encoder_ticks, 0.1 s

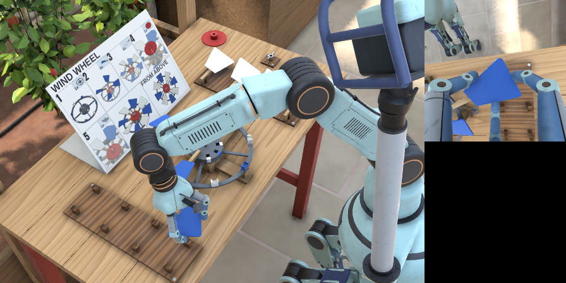R joints -49 31 71 1 84 -3, 315 413 115, -27 -6 -96, 59 78 -22, 69, tips 0 -42 146, 36 21 146, -37 22 147. Torso joints 172. Base. Camera -113 916 1157, 37 -54 -75, -84 -55 -2
1493,2400,2860,2059,2998,2015,69,0,-42,146,36,21,146,-37,22,147,172,0,0,2048

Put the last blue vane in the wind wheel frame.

1511,2315,2993,1993,2965,1831,54,0,-37,146,31,18,145,-31,17,145,172,0,0,2048
